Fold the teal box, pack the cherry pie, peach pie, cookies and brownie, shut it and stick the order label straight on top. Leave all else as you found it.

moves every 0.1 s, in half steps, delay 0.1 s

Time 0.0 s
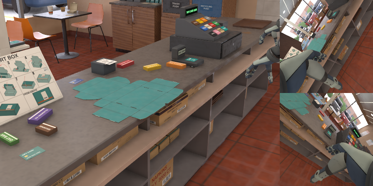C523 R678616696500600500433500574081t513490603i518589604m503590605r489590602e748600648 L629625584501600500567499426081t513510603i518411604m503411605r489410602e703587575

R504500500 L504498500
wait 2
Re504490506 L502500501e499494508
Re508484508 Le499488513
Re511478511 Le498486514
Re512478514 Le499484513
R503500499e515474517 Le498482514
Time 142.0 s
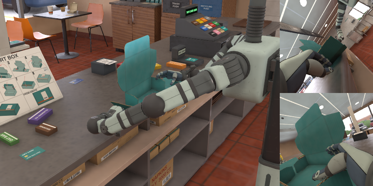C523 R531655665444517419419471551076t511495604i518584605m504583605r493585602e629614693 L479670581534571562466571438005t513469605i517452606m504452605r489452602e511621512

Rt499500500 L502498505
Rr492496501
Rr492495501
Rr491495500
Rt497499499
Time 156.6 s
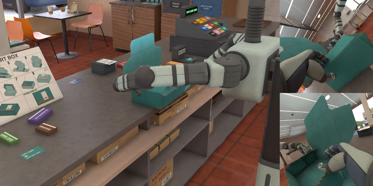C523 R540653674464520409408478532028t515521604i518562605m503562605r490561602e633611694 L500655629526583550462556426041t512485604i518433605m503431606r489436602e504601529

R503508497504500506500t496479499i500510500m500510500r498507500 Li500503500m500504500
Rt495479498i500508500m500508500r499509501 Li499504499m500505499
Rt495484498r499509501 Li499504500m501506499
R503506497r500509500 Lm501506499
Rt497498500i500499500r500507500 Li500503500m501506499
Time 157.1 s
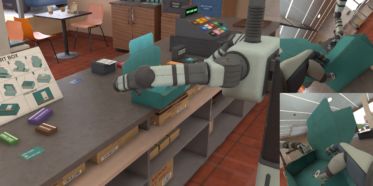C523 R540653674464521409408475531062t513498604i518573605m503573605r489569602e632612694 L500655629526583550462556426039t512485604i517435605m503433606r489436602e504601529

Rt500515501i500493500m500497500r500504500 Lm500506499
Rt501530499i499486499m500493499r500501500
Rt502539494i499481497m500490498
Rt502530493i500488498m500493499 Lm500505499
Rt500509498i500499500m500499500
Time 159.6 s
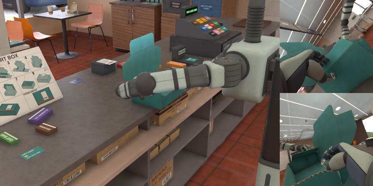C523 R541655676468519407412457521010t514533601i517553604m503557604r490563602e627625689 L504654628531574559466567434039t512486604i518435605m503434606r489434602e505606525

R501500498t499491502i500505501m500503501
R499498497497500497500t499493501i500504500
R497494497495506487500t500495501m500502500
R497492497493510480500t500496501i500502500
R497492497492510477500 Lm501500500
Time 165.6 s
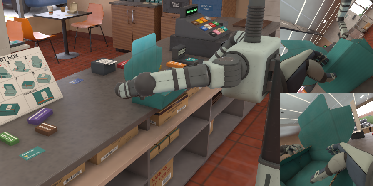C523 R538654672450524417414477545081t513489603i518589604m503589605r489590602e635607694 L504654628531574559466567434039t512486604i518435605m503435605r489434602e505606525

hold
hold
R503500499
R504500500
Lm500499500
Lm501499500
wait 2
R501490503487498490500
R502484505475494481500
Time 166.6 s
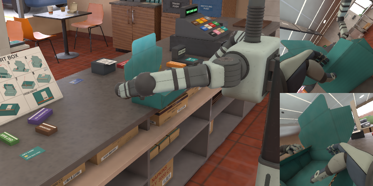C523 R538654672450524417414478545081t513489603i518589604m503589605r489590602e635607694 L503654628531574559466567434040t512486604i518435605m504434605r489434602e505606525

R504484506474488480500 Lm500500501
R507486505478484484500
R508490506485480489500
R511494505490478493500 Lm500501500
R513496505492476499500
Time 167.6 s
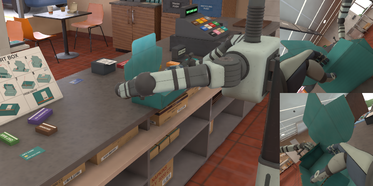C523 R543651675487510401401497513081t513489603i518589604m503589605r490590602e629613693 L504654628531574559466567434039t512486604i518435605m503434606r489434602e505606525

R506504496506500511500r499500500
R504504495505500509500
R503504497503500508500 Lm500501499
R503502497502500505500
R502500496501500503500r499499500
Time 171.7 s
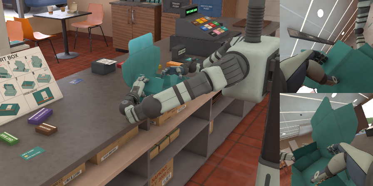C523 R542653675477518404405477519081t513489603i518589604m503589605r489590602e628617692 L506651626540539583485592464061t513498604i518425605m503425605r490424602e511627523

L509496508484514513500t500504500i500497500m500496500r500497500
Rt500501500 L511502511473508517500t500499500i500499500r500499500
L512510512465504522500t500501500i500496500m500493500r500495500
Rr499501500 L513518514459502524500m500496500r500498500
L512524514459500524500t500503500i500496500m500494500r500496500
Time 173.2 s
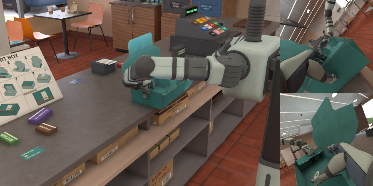C523 R542653675477518404405477518081t513490603i518589604m503589605r489591602e628617692 L510660630520591536453541422061t513492605i518420605m503418604r490423602e504593535

Li500505500m500507501
Lt500502500i500506501m500508501r500500501
Rr499499500 Li500507501m500509501
Lm500510501
Li500508502m500511502r500501500
Rt500499500
Li499508501m500512501
Rr499500501 Li499508501m500512501
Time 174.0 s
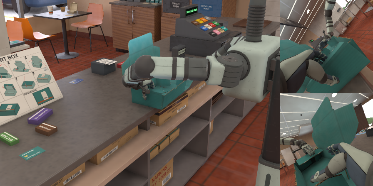C523 R542653675477518404404477518081t513490603i518589604m503589605r490590602e628617692 L510660630520591536453541422065t512498605i518421605m503419605r490422602e504594535

Li499509501m500513501
Li500508501m500513500
hold
Lm500513500
Rr499499500 Li500508500
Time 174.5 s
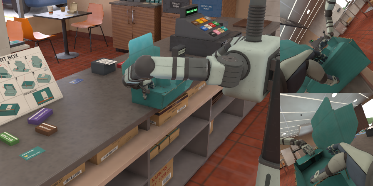C523 R542653675477518404405477518081t513489603i518589604m503589605r490590602e628617692 L510660631520591536453541422063t512498605i518423606m503421605r490423602e504594535

Lm500513500
hold
Lm500514499
hold
hold
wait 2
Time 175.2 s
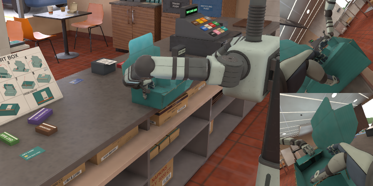C523 R542653675477518404405477518081t513489603i518589604m503589605r490590602e628617692 L510660631520591536453541422062t512498605i518424605m503422605r490423602e504593535

Li500506501
hold
Li499505501
Rr499500500 Lm500514500
R501484498501502498500 L497520492
R500460500503502497500e522458514 L497518492i500505500m501514499
R500452500514508488500e535418519 L498514490
R503466497527514477500r501500500e545394517 L496510490
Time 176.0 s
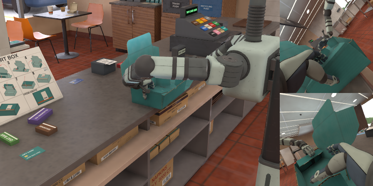C523 R542649676477519405404477519081t513489603i518589604m503589605r489590602e630613693 L510660631520591536452541422063t512498605i517424606m503422605r490423602e504593535

R508476492539520469500 Lm500515499
R511484489543522466500
R510484491543522464500
R509484493543520464500 Li500504501
R507484494543520464500 Li500503501
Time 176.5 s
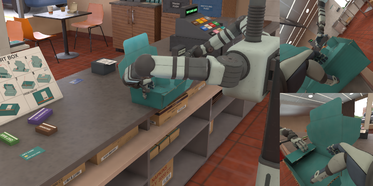C523 R544644675471554421405495532081t513489603i518589604m503589605r490590602e641584694 L510659630520592535452540422062t512498605i517425605m503423605r490423602e504593535

R505488493546520463500
R506492492546522463500 Li500503500m501514498
R506494492543522464500
R506494492543522464500
R503494493543520464500
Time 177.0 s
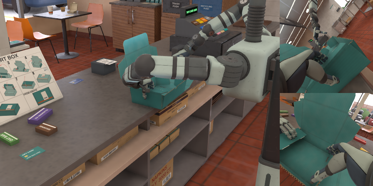C523 R547643676481587455414508551081t513489603i518589604m503589605r490590602e637561685 L510659630520592535452540422062t512498605i518424606m503423605r490423602e504593535

R503496493545522465500 L498512490i500502500
R504496491543522466500
R501496492535516474500
R500498494519508486500 Li500499500
Li500497500m500503500
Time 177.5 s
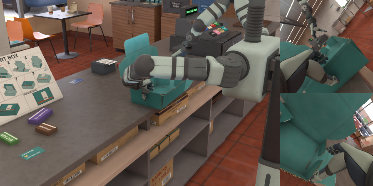C523 R548643675504600492428509569081t513489603i518589604m503589605r490590602e615544664 L509661629520592534453539421056t512498605i518426605m504432604r490423602e504593535

Lm499500501
Lm499498501
Lm499496501
Lm500495501
Ri500501500 Lm500495501
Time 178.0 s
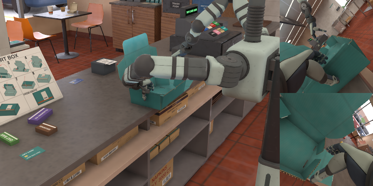C523 R549643676506600494429508570081t513489603i518589604m503589605r490590602e613543663 L509661629519592533453538421059t512498605i518423605m503431605r490423602e504593535

Rt500495498i500507497m500504499r500502499 Lm500495501
Rt500488493i500514492m500511494r500508496 Lm500496500
Rt498483489i500516489m500515490r500513492 Lm500497500
Rt498485489i500516488m500516489r500514491 Lm500498500
Rt500491492i500511490m500512491r500513490
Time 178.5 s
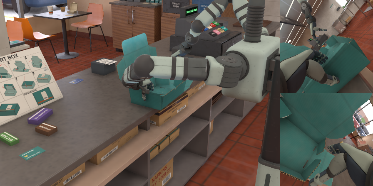C523 R548643675506600494429508570081t513479598i518599600m503598600r490597599e613543663 L509661629520592533453539421062t513498605i518423605m503423606r490423602e504593535

Rt501495495i500506493r500510492 Lm500499500
Rr500506495
Ri500501499
R504504495503498503500 Lm501500499
R504512491509494508500 Lm501501499
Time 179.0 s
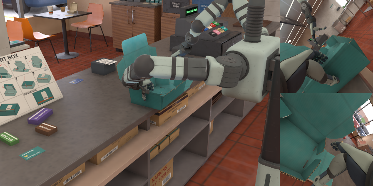C523 R548643675506600494429508570081t513469589i518610589m503610591r489611588e613543663 L509661629520592533453539421063t513498605i518423605m503422606r490423602e504593535

R504518486516492513500
R502520486517492516500 Li500501500m500501500
R502522486517492516500
R501522487515494515500
R500524489515494515500
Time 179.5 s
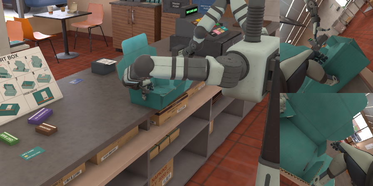C523 R548647673495600506425492565081t513469589i518610590m503610591r489611588e609545662 L509661629520592533453539421063t513498605i518423605m504422605r490423602e504593535

R500530494512496514500
R500528500507500509500 Lm499501501
R495516507505500504500
R490504509502500501500
R487500510498500499500
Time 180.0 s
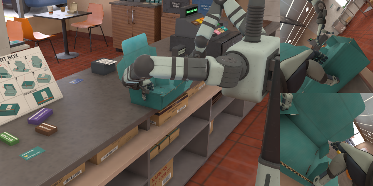C523 R547654672485598515424479562081t513469589i518610590m503610591r489611588e601550661 L509661629520592533453539421063t513498605i518423605m503423605r490423602e504593535

R487500510 Li499502500m500501500
R487500510497500497500
R491502507494500493500
R494508504488500488500 Li500501500
R497510501488500488500
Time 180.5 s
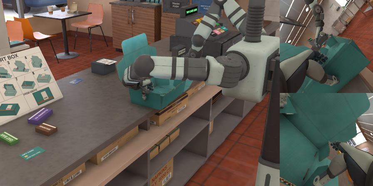C523 R543654675488599512424483563081t513468589i518610590m503610591r489611588e601551662 L509661629520592533453539421062t513498605i517423605m503423606r490423602e504593535

hold
hold
hold
R503498499 Lm501501500
hold
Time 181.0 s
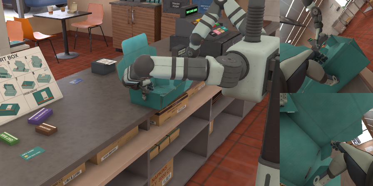C523 R543655675493600507423491563081t513468589i518610590m503610591r489611588e602551664 L509661629520592533453539421062t513498605i517423605m503423605r490423602e504593535

R504500502 Li501501501
hold
L503500499i501501500m500501499
hold
hold
R510490496502500501500 Li500501500m499501500
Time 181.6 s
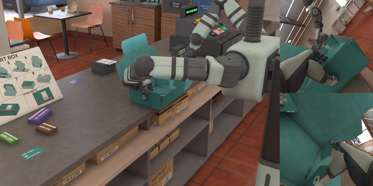C523 R543656675493600507423491563081t513468589i518610590m503610591r489611588e602551664 L509661629520592533453539421062t513498605i518423605m504423605r490423602e504593535

R521484491505500504500
R527488488506502507500
R527498488508502508500 Li499501500
R515506491509500508500
R503510499508500508500 Lm500501501
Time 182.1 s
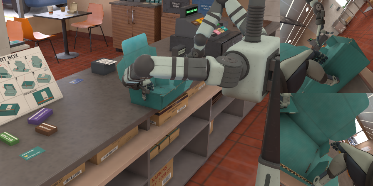C523 R548654673489599512424484563081t513468589i518610590m503610591r489611588e603549662 L509661629520592533453539421062t513498605i518423605m503423605r490423602e504593535

R493508506
R490504509
R487500510498500499500
R487500510497500497500
R490504509494500493500
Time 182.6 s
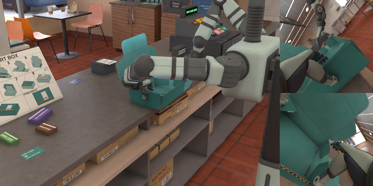C523 R545655675487598513425481563081t512468589i518610590m503610591r489611588e601551662 L509661629520592533453539421062t513498605i517423605m503423606r490423602e504593535

R493508506491500492500 Lm501501500
R497506503493500495500t500501500 Li501501501m501500500
R499502502
R500500500500500500500
hold
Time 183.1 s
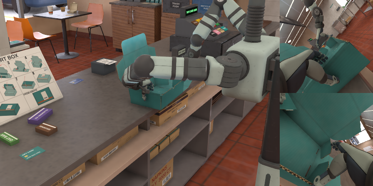C523 R544656676492599509424488564081t512469588i518610590m503610591r489611588e602552664 L509661629520592533453539421062t513498605i518423606m504423606r490423602e504593535

Lt500496500i500501500m500501500r500503500
R502500501500500500500 Lt500493500i500502500m500502500r500505500
R502502501497500497500t501501501
R500504500495500496500e504508510 Lt500494500i500503500m500503500r500504500
R502504501493500495500 Li500504500m500503500
R502504501493500495500 Lm500503500
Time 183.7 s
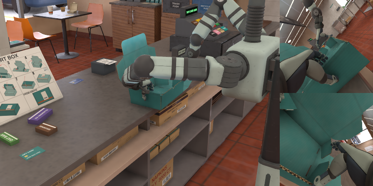C523 R544657676494600506423491564081t512469588i518610590m503610591r489611588e602552665 L509661629520592533453539421059t512495605i518424606m504424606r490427602e504593535

R504504500495500496500m501500500 Lm500503500r500502500
R506506496496500494500t500501501 Lt500496500i500502500r500502500
Lt500497500i500501500
Rm502497502 Lt500498500i499500500m500501500
Lt500499500i500499500
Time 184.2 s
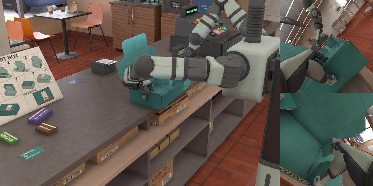C523 R544657675497600503423496564081t513469589i518610590m502613589r489611588e603553666 L509661629520592533453539421057t512495605i518426606m504426606r490429602e504593535

R503506499t501500501m502496503
Lt500499500
Rt500501501i500499501m501498502r500498502
R503506499497498497500t500504503i500497502m500497502r500494505 Lt500499500
R503504499495498496500
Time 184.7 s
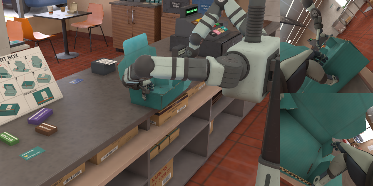C523 R544657675497600504423496564081t513469589i518610590m503612590r489611588e603553666 L509661629520592533453539421058t512496604i518425606m504426606r490430602e504593535

R503504499r500495503
R503504499
R503504499497500497500
hold
R503504499497498497500
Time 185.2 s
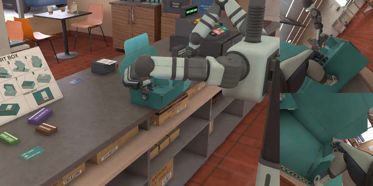C523 R544657675498600502423497564081t513471591i518607592m502611590r490604593e604552666 L509661629520592533453539421058t512496604i518425606m504426606r490430602e504593535

hold
Ri500499501
hold
Rm501498503r500500501
Rt500502502i500499501m501497503r500499501
Rt500503502i500499501
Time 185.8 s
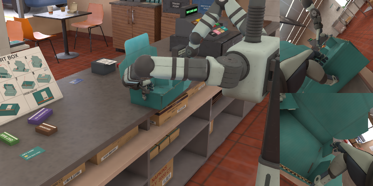C523 R545657675499600502423498563081t513472592i518606592m502611590r490604593e604552666 L509661629520592533453539421058t512496604i518425606m504426606r490430602e504593535

R503506499497500497500
R502506501495500496500t500504503i500498501m501497503r500499501
hold
hold
Rt500503502m502497502
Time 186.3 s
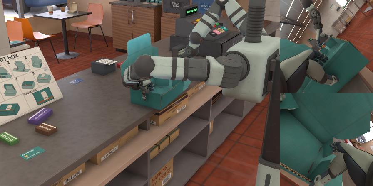C523 R545657675500600501423499564081t513474593i517604594m502608592r490603594e604552666 L509661629520592533453539421058t512496604i518425606m504426606r490430602e504593535

Ri500499501r500499501
hold
Rt500503502
Ri500499501m501499502
Rt500503502r500499500
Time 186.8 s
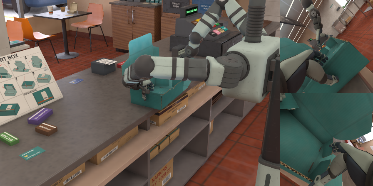C523 R545657675500600501423500564081t513475595i517603595m502606593r490602595e604552666 L509661629520592533453539421058t512496604i518425606m504426606r490430602e504593535

Rt500503502i500499501m501498502r500499501
Rt500504502i500498501r500498501
Rm502498502 L500502500t501494500i500502500
L497508501491498505500t501492500i500503500m500502499
L496514500485496509500t501492500i500504500
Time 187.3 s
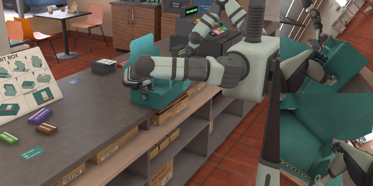C523 R545657675500600500423500564081t513477595i517601596m502604595r490600596e604552666 L509661629519592533453538420057t513495604i518425606m504426606r490430602e504593535

L497514501485496509500t500493500i500505500m500504500r500501500
L497516501488498508500i500505500m500505500r500502500
L496516498489498506500t499495500i500505500m500505500
L497514497489500506500t500495500i500505500m500505500
L499512497489500506500t500495500i500505500m500504500
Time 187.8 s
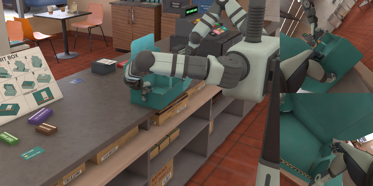C523 R545657675500600500423500564081t513477596i517601596m503603595r490600596e604552666 L508665628512597522453525415044t513487604i518431606m504431605r490431602e505590539

L499510497489500506500t500495500i500505500m500504500r500501500
L499508497489500506500t500494499m500504500
L499506497489500506500t500495499i500504499m500504500
L497508497489500506500t500494499i500505499m500505500r500501500
L497508497489500506500t500495499i499505499
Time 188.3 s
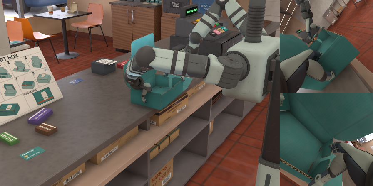C523 R545657675500600500423500564081t513477596i517601596m503603595r490600596e604552666 L507667627507599512451514414032t513481604i518436605m504436605r490432602e506587542

L497508497488498508500t500494499i499505499m500505499r500501500
L498510495486500507500t500494499i500506499m500505499r500502500
R501504498 L498514490486504507500t500493499i500507499m500506499
L499514487489506506500t500493498i500507499r500502500
Lt501493498i500507499m500505499r500502500
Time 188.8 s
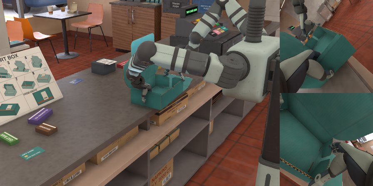C523 R545657675500600500423500564081t513478596i517601596m503603595r490600596e604552666 L506669626501600502449502414023t513475603i518439604m504439604r490434602e507583547

Lt501493498i500508499m500506499r500502500
L500506494t501492498i500508499r500503500
R501502498 Lt501491498i500509499m500506500
Lt501490497i500509498m500506499r500503499
Lt501488497i500510498m500507499r500503499
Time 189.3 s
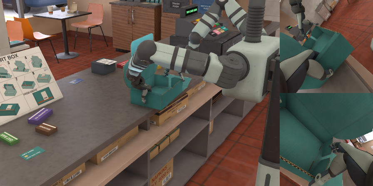C523 R545657675500600500423500564081t513479596i517601596m503603596r490600596e604552666 L506670625500600501448500414018t513473603i518442605m504442605r490437602e507582548

Lt501486496i499511497m500507498
Lt501486495i499511497m500507498r500502500
Lt501485495i499512497m500508498r500502500
Rt500501501 Lt502484494i500513496
Lt502483494i500513496m500509497r500502500
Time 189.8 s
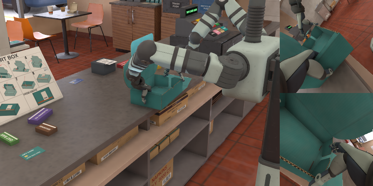C523 R545657675500600500423500564081t513479596i517601596m503603596r490600596e604552666 L506670625500600500449500414014t513471602i517444605m503444605r490441601e507582548

Lt502482493i500514496r500502500
Rt500502501i500499501m500499501r500499501 Lt502481492m501509496r500502500
Ri500498501r500498501 Lt503480491i500515495r500502500
Rm500499502r500498502 Lt503479491i500515495m501510497r500503500
Rt500501500 Lt503479490i499516494
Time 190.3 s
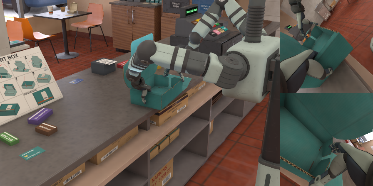C523 R545657675500600500423500564081t513480598i517600597m503603596r490599597e604552666 L506670625500600500449500414011t513469602i518446605m504445605r490444601e507582548

Rt500499500 Lt503478490i499517494m500510496r500503500
Ri500501500r500499500 Lt503476489i499517493m500511495r500503499
Rm501499501
Rt500497499i500503499m501501500r500507495 Lt503475488i499518493m500511496r500503499
R502504501500500500500t500497498m501501499 Lt503474487
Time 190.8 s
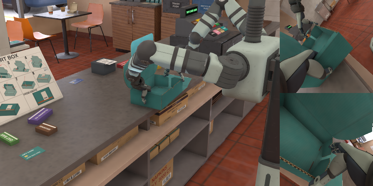C523 R544657675500600501423500564081t513479598i517600597m502603597r490597598e604552666 L506670625500600500449500414009t513468602i518447604m504447605r490447601e507583548

R502502501502500501500t500496497i501503498m501502499r500507495 Lt504473486i498519492m500512495
Rt500496496i500503497m501503498r500504497
Rt500496497i500503497 Lt504472485i499519492r500503500
L504500502500500500500t505472485i502521491m501513494
Lt505472484i501522490m502514494r500503499
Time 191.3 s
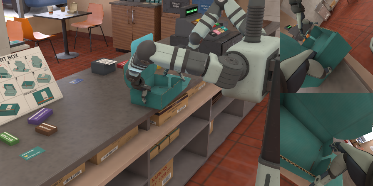C523 R544657675500600501423499564081t513473593i517605594m503606595r490606592e604552666 L506670625500600500448500414005t513466602i517448605m502448605r490448601e507582548

Lt504471483m502514493r500505499
Lt505471482i500523489m501514493
hold
L503512497506500496500t503476487i498518492m499512494
L500528496515500491500t502480491i500516494m500511495
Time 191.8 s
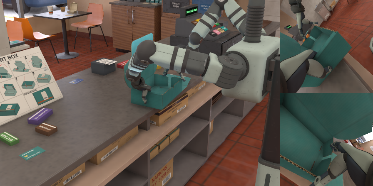C523 R544657675500600501423499564081t513473593i517605593m503606595r490606592e604552666 L506670625500600500448500414003t513465602i516450605m503450605r490450602e507582548

L498538495517500490500t502483493i502513495m501509496r500502499
L498538495513500490500i503511496m501506498r500502500
R497502503500500500500 L499536493505500493500t502484493i500509497m501505499r500501500
L499534493t502484493i499508497m500504499
R497502501 L499536493t501485494i500507498r500501500
